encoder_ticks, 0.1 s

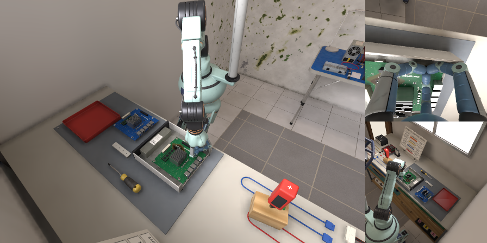R joints -33 38 91 2 46 -36, 421 323 21, -8 7 -99, 37 93 4, 2, tips 0 -9 131, 8 5 131, -8 5 131. Torso joints 261. Base. Camera 823 570 703, -54 -44 -72, -61 79 -3
1668,2479,3079,2067,2568,1637,2,0,-9,131,8,5,131,-8,5,131,261,0,0,2048

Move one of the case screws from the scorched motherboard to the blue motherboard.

1668,2478,3080,2067,2569,1637,0,0,0,126,-4,-2,122,4,-2,122,261,0,0,2048
